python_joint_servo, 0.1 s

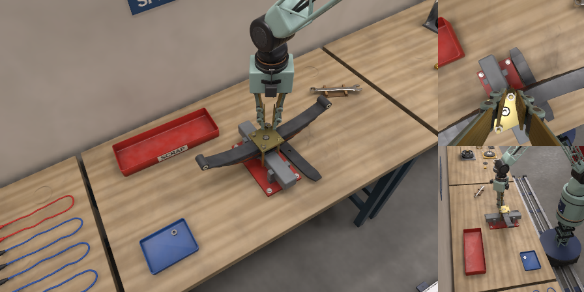R joints -10 36 102 0 42 44, 781 125 179, -1 0 -100, -56 -83 1, 23. Torso joints 158. Base. Camera 224 538 960, 57 -23 -79, -48 -87 -9
arm.servo_j([-0.167, 0.623, 1.788, -0.003, 0.736, 0.760])
arm.gripper.move(0.023)
torso.move(0.158)
base.move(0.000, 0.000, 0.000)

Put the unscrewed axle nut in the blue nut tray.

arm.servo_j([-0.167, 0.622, 1.786, -0.005, 0.739, 0.491])
arm.gripper.move(0.000)
